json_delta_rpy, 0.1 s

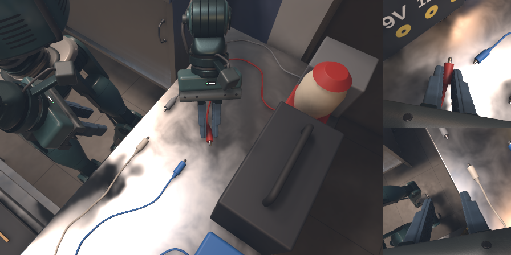R 353 -142 1129, 19 48 -86, 93 -38 -1, 38. L 547 -39 1090, 30 -47 -83, -85 -52 -1, 12. Camera 616 -280 1566, -19 43 -88, 89 45 3

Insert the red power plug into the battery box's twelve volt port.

{"left": {"position": {"x": 1.4, "y": -5.3, "z": 0.6}, "rotation": {"roll": -0.3, "pitch": 0.4, "yaw": 6.1}, "grip": 0.00}}
